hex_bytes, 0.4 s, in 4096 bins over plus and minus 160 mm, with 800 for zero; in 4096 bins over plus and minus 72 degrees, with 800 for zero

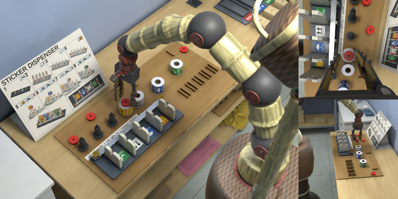R -106 1381 1087, -8 99 -12, -82 0 58, 54. Base. Camera 1492, 0 79 62, 100 1 0

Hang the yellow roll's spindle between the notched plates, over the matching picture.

7C480781F80BAE27FD7E5800800800
